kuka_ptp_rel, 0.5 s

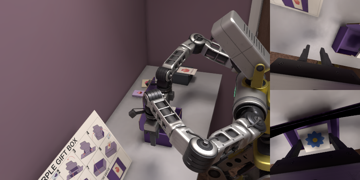R joints 111 7 -104 86 -68 82 -105, 421 27 120, -1 -1 -100, -2 -100 1, 90. L joints 120 61 -106 111 -73 95 -132, 397 275 161, 0 0 -100, 0 -100 0, 36. Torso joints 310. Base. Camera 132 1065 960, 33 -77 -55, -94 -34 -7

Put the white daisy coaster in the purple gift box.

R: PTP_REL {A1 -0.54, A2 -2.23, A3 0.25, A4 -2.63, A5 0.03, A6 0.35, A7 -0.25}
R: GRIP(85.0)
L: PTP_REL {A1 -0.04, A2 0.09, A3 -0.02, A4 -0.05, A5 -0.03, A6 -0.03, A7 -0.13}
